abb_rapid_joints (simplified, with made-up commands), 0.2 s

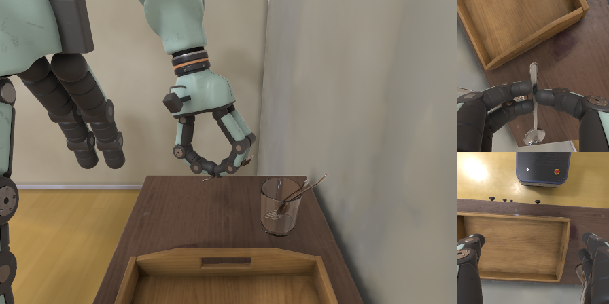R joints -20 29 6 103 -44 70 -69, 528 -65 266, 0 0 -100, 0 100 0, 152, tips 0 -92 177, 15 90 178, -15 90 178. L joints 6 37 8 103 -33 34 -14, 659 185 141, 24 -22 -94, -88 36 -31, 2, tips 0 15 159, 15 -10 160, -15 -9 159. Torso joints 542. Camera 664 -271 423, 2 88 -47, 100 -1 1
T_ROB_R: MoveAbsJ [-20.3,28.5,6.1,103.1,-43.7,70.4,-69.2], v10, fine, tool0;
T_ROB_R: g_MoveTo 152.3;
T_ROB_R: Set_thumb [0.0,-91.8,176.7];
T_ROB_R: Set_index [15.2,90.1,178.2];
T_ROB_R: Set_middle [-15.2,90.1,178.2];
T_ROB_L: MoveAbsJ [6.1,36.6,8.2,102.6,-33.4,33.6,-13.7], v10, fine, tool0;
T_ROB_L: g_MoveTo 1.6;
T_ROB_L: Set_thumb [0.0,14.7,158.7];
T_ROB_L: Set_index [15.2,-9.7,159.6];
T_ROB_L: Set_middle [-15.2,-9.0,159.4];
Set_torso [541.6];

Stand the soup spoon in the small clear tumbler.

T_ROB_R: MoveAbsJ [-20.3,28.6,6.0,103.1,-43.8,70.5,-69.1], v10, fine, tool0;
T_ROB_L: MoveAbsJ [12.7,36.7,14.4,98.7,-26.2,35.8,-16.6], v200, fine, tool0;
T_ROB_L: g_MoveTo 0.0;
T_ROB_L: Set_thumb [0.0,12.0,157.2];
T_ROB_L: Set_index [15.2,-7.6,158.7];
T_ROB_L: Set_middle [-15.2,-7.7,158.8];
